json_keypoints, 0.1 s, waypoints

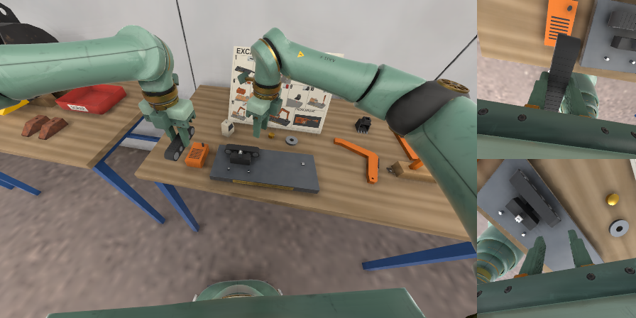R 556 -95 145, 1 0 -100, 79 -61 1, 36. L 501 142 163, 0 -1 -100, -30 -95 1, 25. Base. Camera 171 -5 479, 63 -3 -78, -5 -100 0
{"right": {"points": [555.0, -95.3, 264.8, 534.1, -77.8, 144.6, 578.7, -112.2, 145.0]}, "left": {"points": [501.6, 142.4, 282.7, 494.6, 119.9, 162.9, 508.0, 163.2, 162.6]}, "base": [0.0, 0.0, 0.000]}

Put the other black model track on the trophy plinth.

{"right": {"points": [554.6, -140.5, 259.4, 538.0, -117.9, 139.4, 571.7, -163.0, 139.4]}, "left": {"points": [500.3, 129.3, 278.9, 491.0, 113.4, 159.0, 510.3, 143.4, 158.8]}, "base": [0.0, 0.1, 0.000]}
